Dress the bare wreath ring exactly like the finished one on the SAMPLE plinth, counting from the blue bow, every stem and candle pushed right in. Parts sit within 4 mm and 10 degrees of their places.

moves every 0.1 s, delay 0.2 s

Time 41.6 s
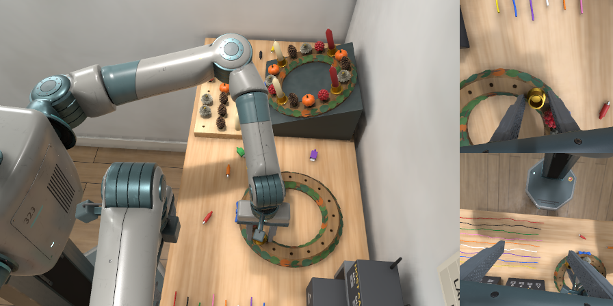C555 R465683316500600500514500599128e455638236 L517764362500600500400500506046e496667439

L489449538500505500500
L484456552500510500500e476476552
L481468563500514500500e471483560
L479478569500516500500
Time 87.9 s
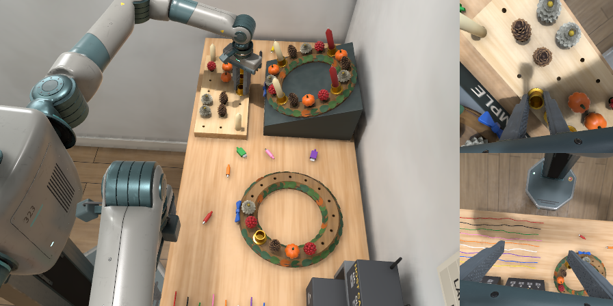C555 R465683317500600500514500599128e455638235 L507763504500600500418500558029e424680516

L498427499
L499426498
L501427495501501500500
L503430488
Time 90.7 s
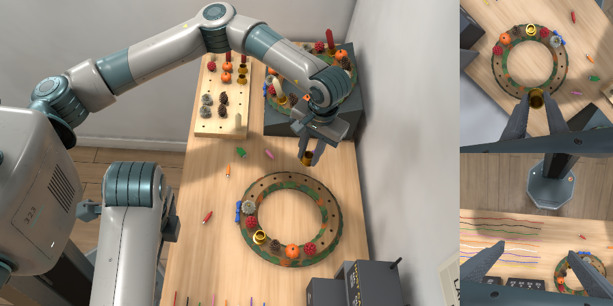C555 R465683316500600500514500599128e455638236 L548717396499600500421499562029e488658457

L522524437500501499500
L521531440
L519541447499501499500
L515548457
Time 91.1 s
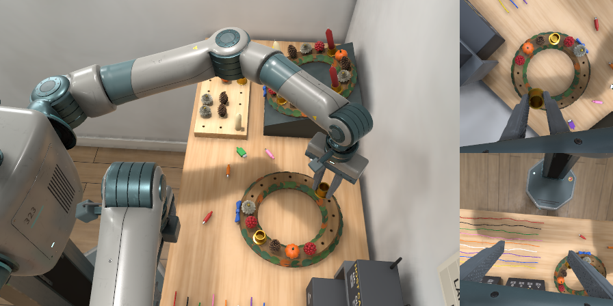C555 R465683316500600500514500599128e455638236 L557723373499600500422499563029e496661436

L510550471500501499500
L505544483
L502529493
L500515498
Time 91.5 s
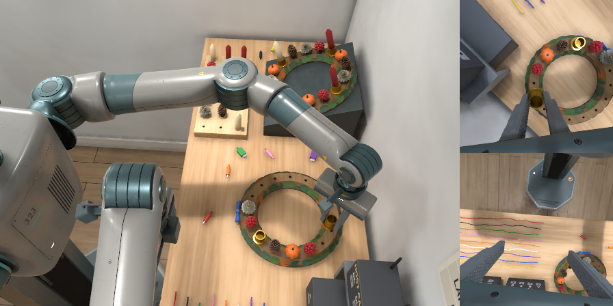C555 R465683316500600500514500599128e455638236 L562738359499600500423499563029e499669419

hold
hold
hold
hold
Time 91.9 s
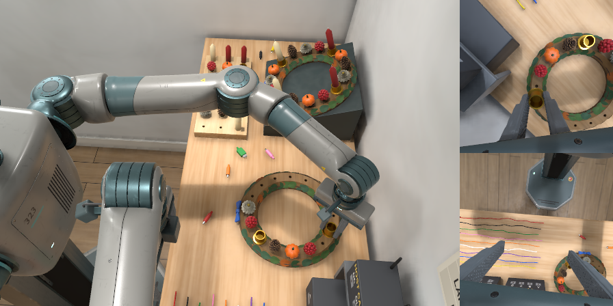C555 R465683316500600500514500599128e455638236 L562744358500600500423500564029e500673417

hold
hold
L498498503
hold
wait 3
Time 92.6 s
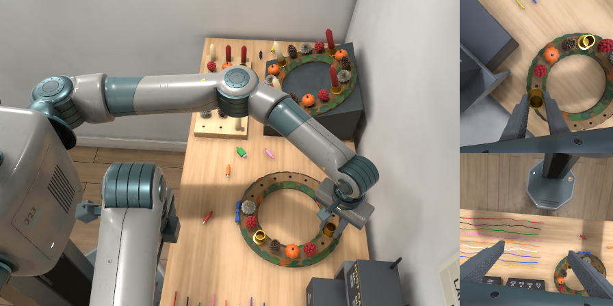C555 R465683316500600500514500599128e455638236 L562744358500600500423500564029e500673417

L498510501
L498522500e500511496
L498532501
L499534500
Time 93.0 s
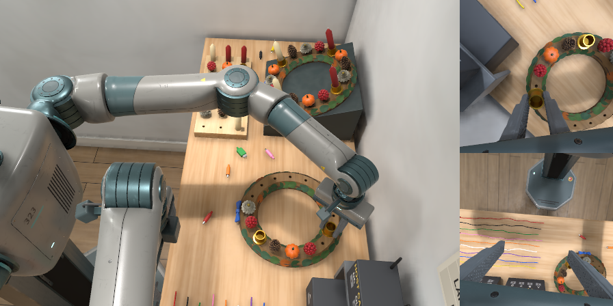C555 R465683316500600500514500599128e455638236 L562745359500600500423500564029e500673417

L498531500
L498527500
L498520500
L498516501
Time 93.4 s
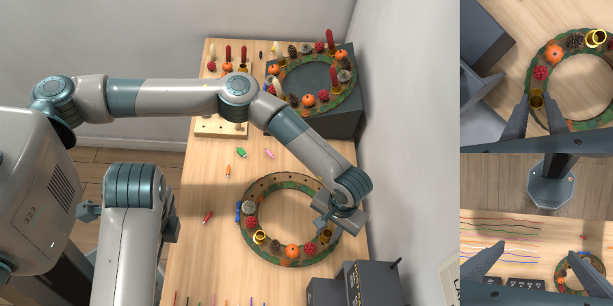C555 R465683316500600500514500599128e455637236 L562756359500600500423499564029e500678417

L499510501
hold
L498501501500500500500
L498500501
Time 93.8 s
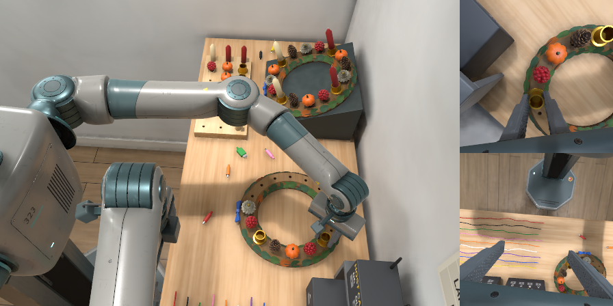C555 R465683316500600500514500599128e455637236 L562761358500600500423500564029e500682417

hold
hold
L498504501
L498509501
L498512501
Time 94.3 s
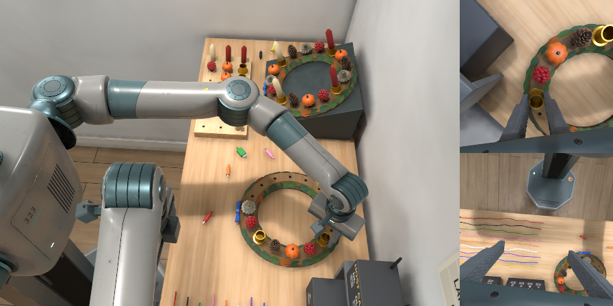C555 R465683316500600500514500599128e455637236 L562761358500600500423500564029e500682417

L499512501
L499508501
hold
hold
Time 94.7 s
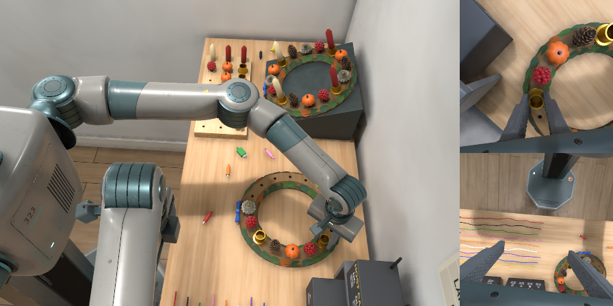C555 R465683316500600500514500599128e455637236 L562764358500600500423500564029e500684417

hold
hold
L498501501500500500526
L498499501
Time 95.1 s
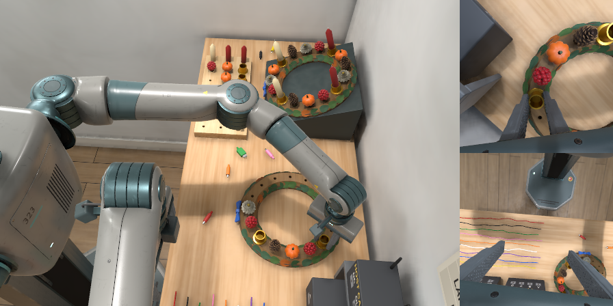C555 R465683316500600500514500599128e455638236 L562765358500600500423500564029e500684416

hold
L499495501
L499487501
L498477502
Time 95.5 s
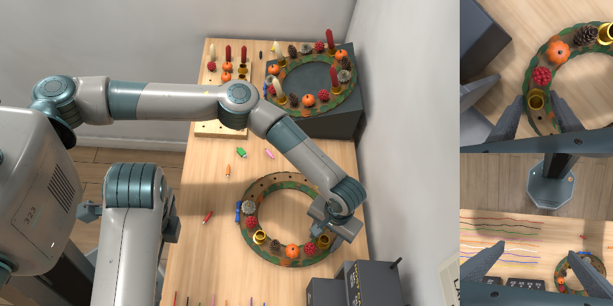C555 R465683316500600500514500599128e455638236 L562765359500600500423500564055e500684417

L494461508
L487450516
L477449530
L468455542500501500500
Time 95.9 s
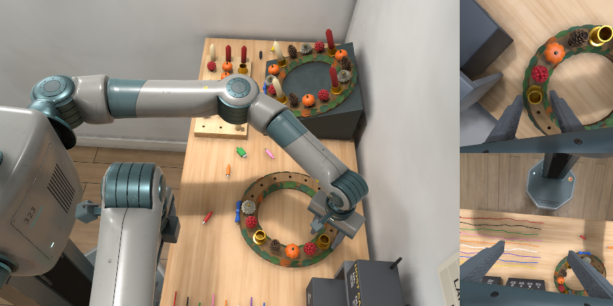C555 R465683316500600500514500599128e455637236 L561758359500600500423500564055e500681418

L461467552
L458477557500502501500
L456486559
L455491560500502501500e475493567
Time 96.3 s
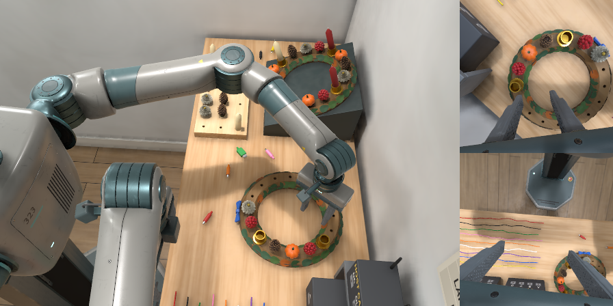C555 R465683316500600500514500599128e455638236 L552744372501600500423501564055e498672435

L455495561
L454497561
L454498561500501501500
L454499561500502502500
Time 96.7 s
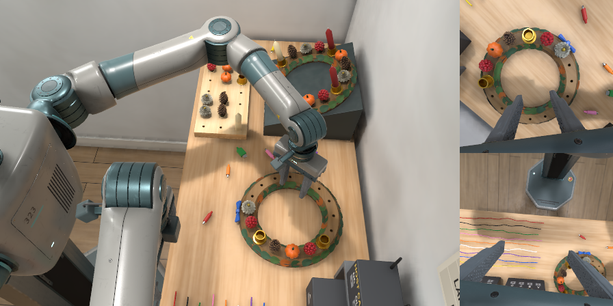C555 R465683316500600500514500599128e455638236 L539741391501600500425501566055e490669458

L454500561
L454500560501502501500
L454500560501502501500e453503552
L455500560e449503551
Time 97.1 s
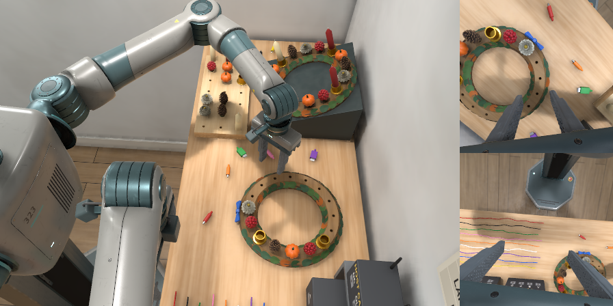C555 R465683317500600500514500599128e455638236 L527741408501600499426501567055e478670478

L455500560
L455499560500501501500
L454500559500502501500
L455499559
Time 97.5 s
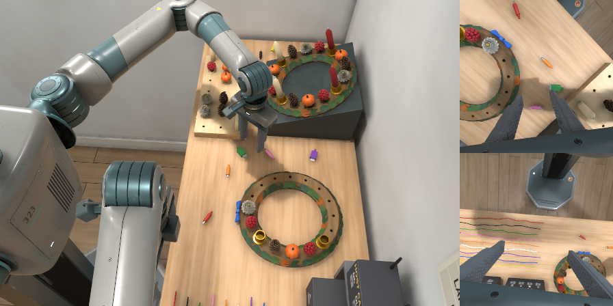C555 R465683317500600500514500599128e455638236 L511741429501600500427501568055e461671495

L455499559501502501500
L455499559
L454499559501502501500
L455499559
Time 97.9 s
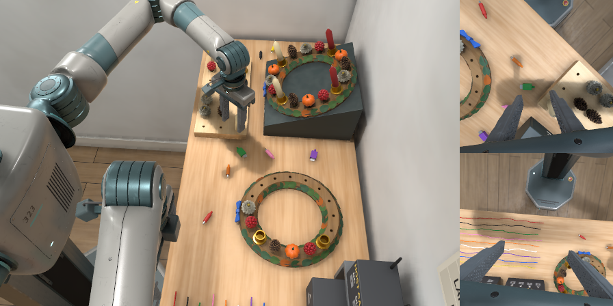C555 R465683317500600500514500599128e455638235 L497741448501600499428501570055e441674509

L455500559
L456501557500501500500e430514514
L462505548e441514509
L470509537e454513505
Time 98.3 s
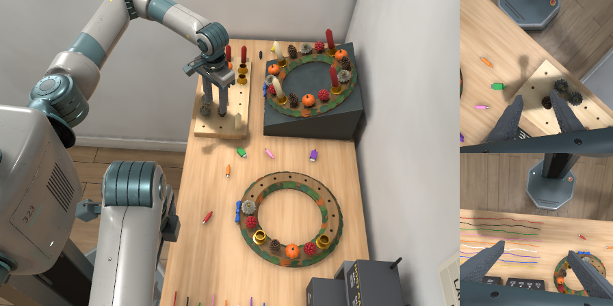C555 R465683317500600500514500599128e455638235 L484741467500600500429500571055e418678517

L482508522
L491505511
hold
hold
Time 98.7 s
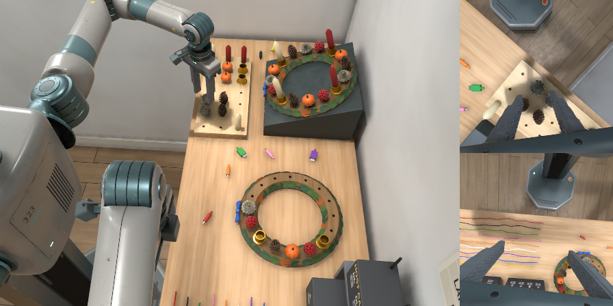C555 R465683317500600500514500599128e455638235 L475744478500600499430501571055e401682520

hold
hold
hold
hold
L499499498
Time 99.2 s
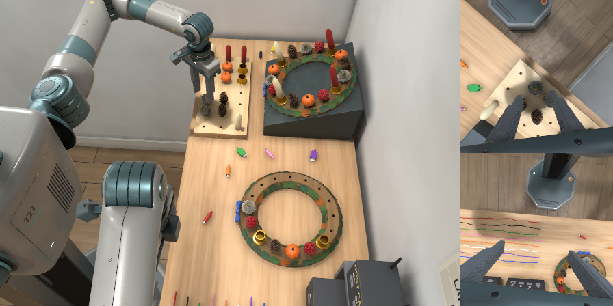C555 R465683317500600500514500599128e455638236 L474744479500600500430501571055e399682520

L499499497
hold
hold
hold
hold
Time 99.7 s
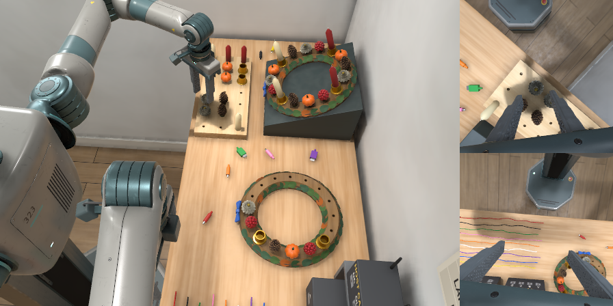C555 R465683317500600500514500599128e455638236 L474744479500600500430500571055e400682520

L499514499
L499530499
L499544499
L499547500
L499541499
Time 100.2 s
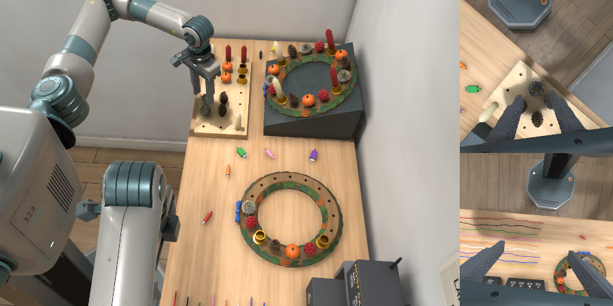C555 R465683317500600500514500599128e455638236 L474746479500600500430500571055e400682520

L498532499
L498521499
L499513499
L499506499
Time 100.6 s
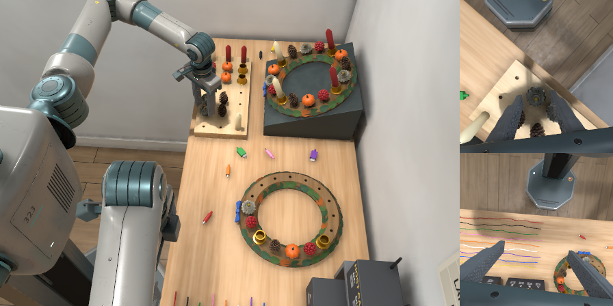C555 R465683317500600500514500599128e455638236 L475762479500600500430500571055e401682520

hold
hold
hold
L499499500500500500494
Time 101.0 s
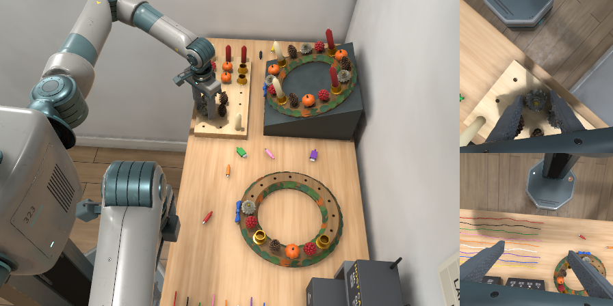C555 R465683317500600500514500599128e455638236 L474765479500600500430500571055e401682520

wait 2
L499499499
hold
L499499499501500500494
hold
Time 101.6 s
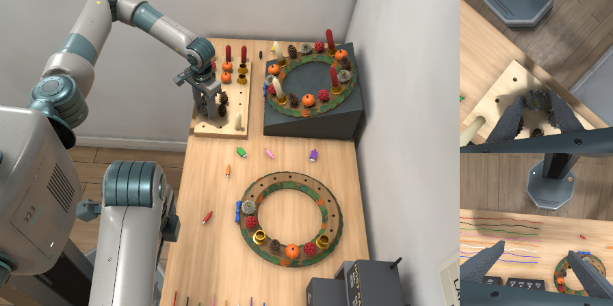C555 R465683317500600500514500599128e455638236 L475766479500600499430500571054e401682520

L499499499500500500494
hold
L499499499500500500494
hold
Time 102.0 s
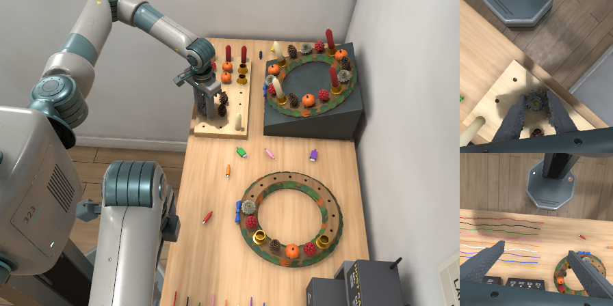C555 R465683317500600500514500599128e455638236 L475766479500600500430500571042e402682520

hold
L499482499
L500465498
L505449492
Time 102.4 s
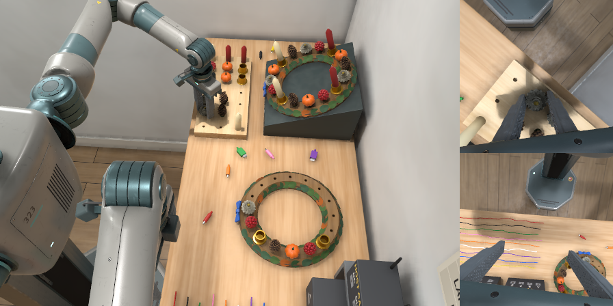C555 R465683317500600500514500599128e455638236 L475766479500600500430500571042e402682520

L512443483
L523449471
L533459460
L540471452
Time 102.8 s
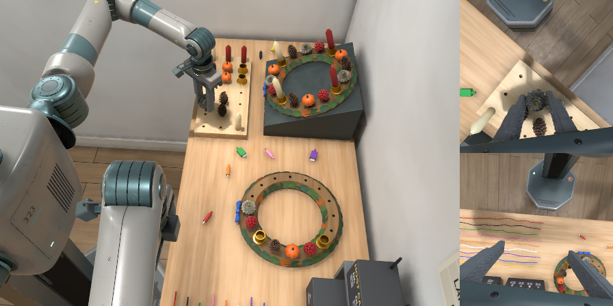C555 R465683317500600500514500599128e455638236 L476753477500600500430500571042e402681520

Re502501501 L543480447e572485482
L544487445e572482477
L545491445
L545495445
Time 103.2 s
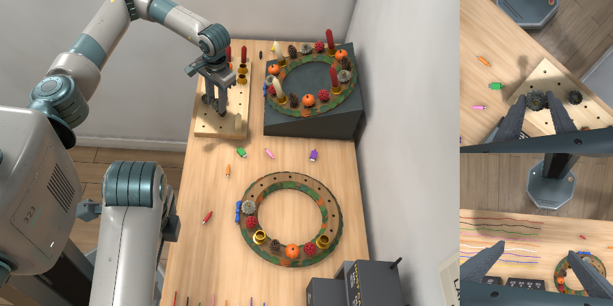C555 R465683317500600500514500599128e455638236 L488743464499600500430499571042e421678517

L546497445
L546498444
L546499444
L545499444
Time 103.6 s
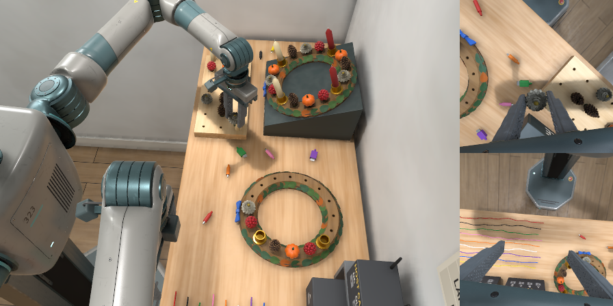C555 R465683317500600500514500599128e456638236 L502741447499600500430499571042e443673508

L545499444
L546498443e554493450
L546499443e552493446
L546499444
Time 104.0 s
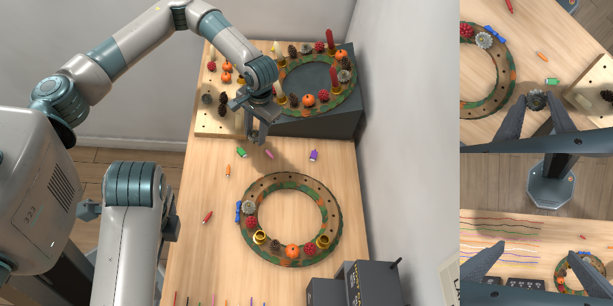C555 R465683317500600500514500599128e456638236 L517741430499600500430499571042e462671494

L546499444
L545499445
L546498444
L546498445
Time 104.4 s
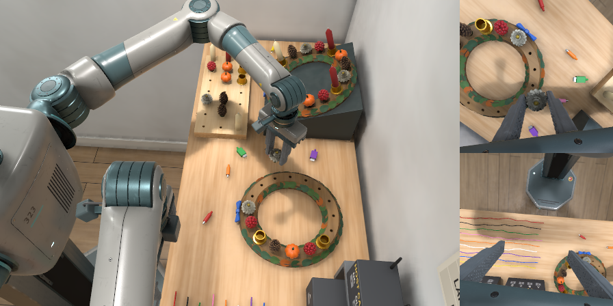C555 R465683317500600500514500599128e456638236 L532741412499600500430499571042e478669477

L546498444
L546499445
L546499445
L546499446
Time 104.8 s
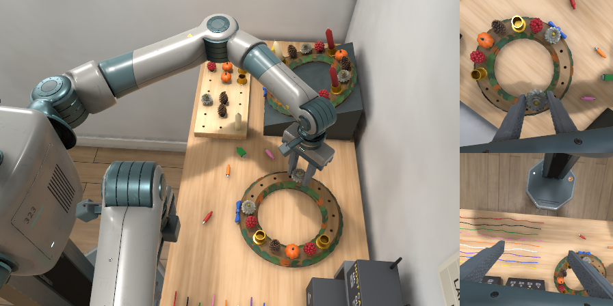C555 R465683316500600500514500599128e456638236 L547741395499600500430499571042e490669457

L544501447
L537505455
L528509465
L517508479
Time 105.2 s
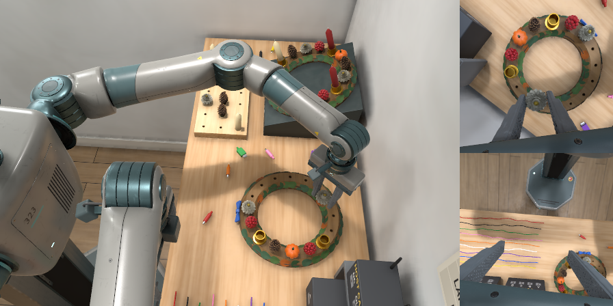C555 R465683316500600500514500599128e456638236 L562741377498600500430499571042e498671433

hold
hold
hold
L499499501
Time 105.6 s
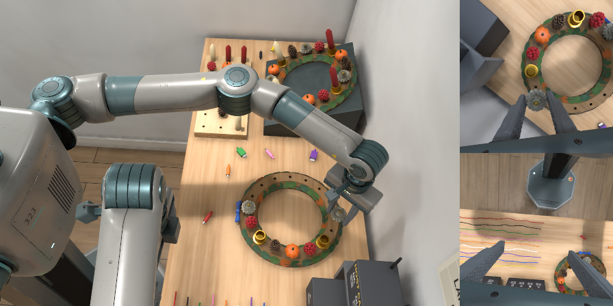C555 R465683316500600500514500599128e456638236 L569743368499600500430499571042e500673418

hold
hold
L499511500
L499524501
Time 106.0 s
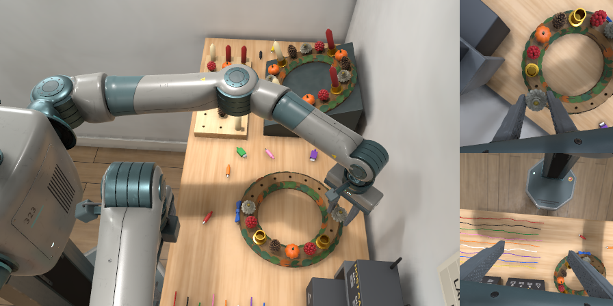C555 R465683316500600500514500599128e455638236 L570744368500600500430500571042e500673418

L498535501
L499537501
L498534500
L499527500
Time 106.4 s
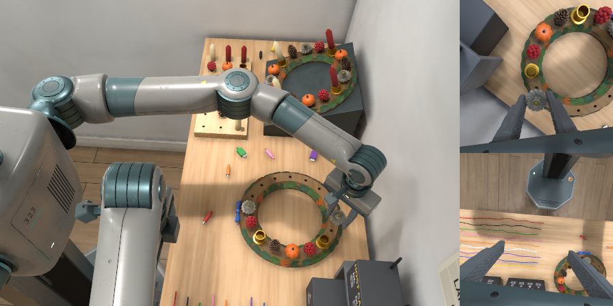C555 R465683316500600500514500599128e455638236 L570749368500600500430500571042e500677417

L498521500
L498516501
L498510501
hold
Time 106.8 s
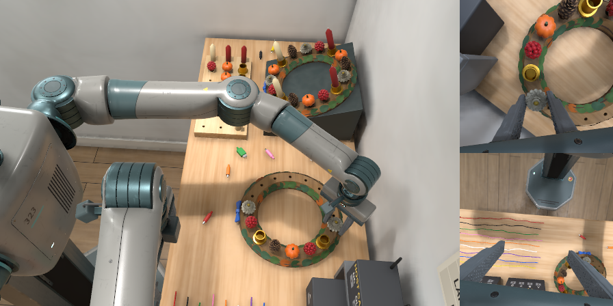C555 R465683316500600500514500599128e455638236 L570759368500600500430500571042e500682417

hold
hold
L498499500
hold
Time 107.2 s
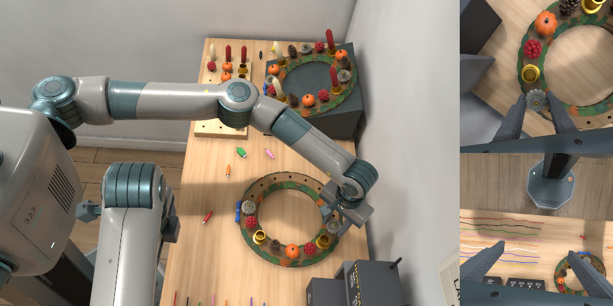C555 R465683316500600500514500599128e455638236 L570762368500600500430500571042e500684417

hold
hold
L498499501
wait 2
L498504501
L498509501
L498513501
L498512501
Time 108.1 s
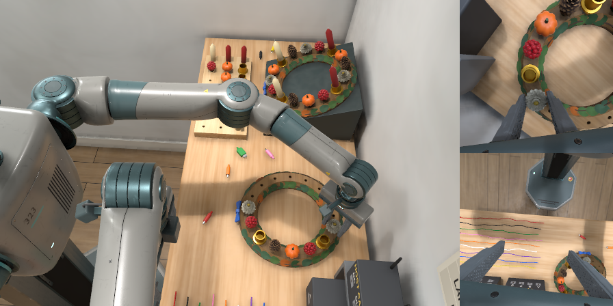C555 R465683316500600500514500599128e455638236 L570762368500600500430500571042e500684417

L498508501
hold
hold
hold
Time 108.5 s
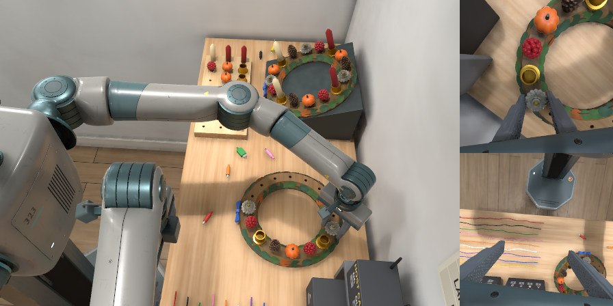C555 R465683316500600500514500599128e456638236 L570766368500600500430500571042e500686417

L498501501500500500514
L498500501500500500511
L498499501
L498495500
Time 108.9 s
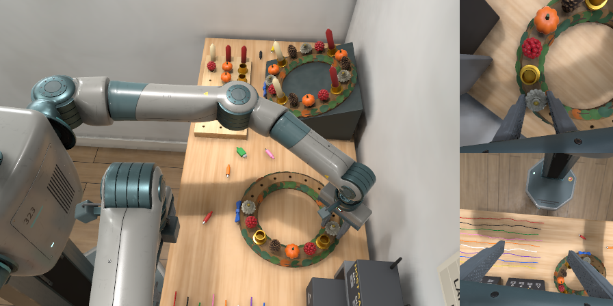C555 R465683316500600500514500599128e456638236 L570766368500600500430500571042e500686417

L498487500
L498476501
L497459503
L494445508
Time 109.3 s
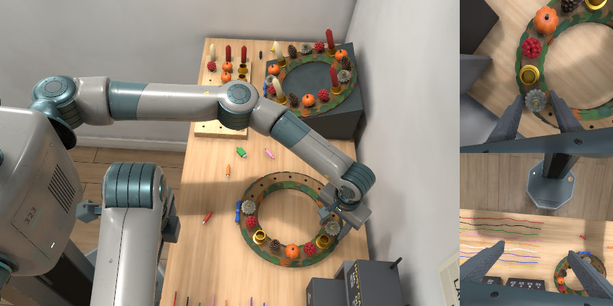C555 R465683316500600500514500599128e455638236 L569765368500600500430500571053e500686417

L484443521e497466532
L473450536e493467552
L463464549
L457477557
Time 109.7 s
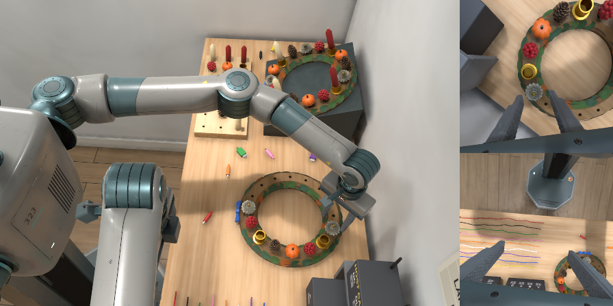C555 R465683316500600500514500599128e456638236 L568751370501600500430500571053e500677422

L454488560
L454493561
L453497561
L453498561
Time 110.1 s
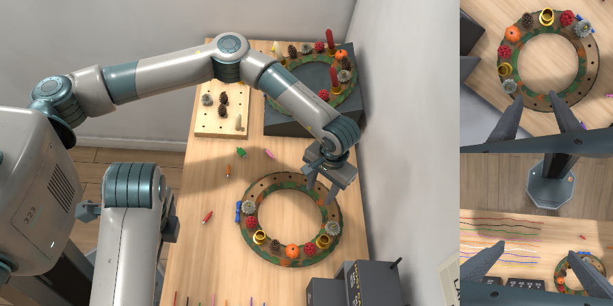C555 R465683316500600500514500599128e455638236 L557742386501600500430501571053e494670446

L453499561
L453500561
L454500561
L454500561e456502554
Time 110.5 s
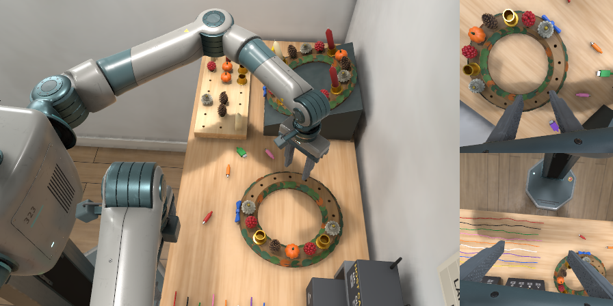C555 R465683316500600500514500599128e456638236 L543741405501600500430501571053e484669469

L454500561e453503552
L453499561e450502549
L453499560
L453499560
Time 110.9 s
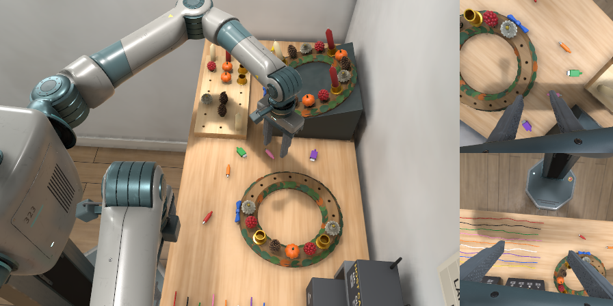C555 R465683317500600500514500599128e456638236 L529741425501600500430501571053e470670487

L454499560
L454499560
L454499560
L454499560
